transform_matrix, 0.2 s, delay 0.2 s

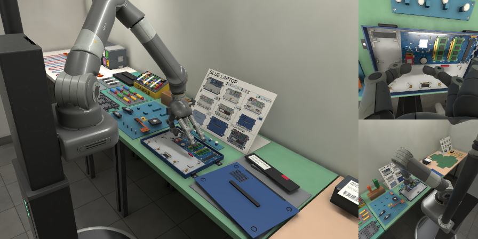R 499 1 50, 1 -14 -99, 4 -99 14, 26, tips 0 -28 164, 30 125 157, 0 20 161, -30 124 157. Base. Camera -224 -868 737, 56 68 -47, 79 -61 5
matrix: 0.999 0.039 0.013 0.499 0.040 -0.990 -0.137 0.001 0.007 0.138 -0.990 0.050; gripper: 0.026; thumb: 0.000 -0.028 0.164; index: 0.030 0.125 0.157; middle: 0.000 0.020 0.161; ring: -0.030 0.124 0.157
base: 0.000 0.000 0.000

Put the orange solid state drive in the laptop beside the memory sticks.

matrix: 0.999 0.039 0.010 0.500 0.040 -0.989 -0.140 0.000 0.005 0.141 -0.990 0.052; gripper: 0.020; thumb: 0.000 -0.023 0.158; middle: 0.000 0.020 0.160
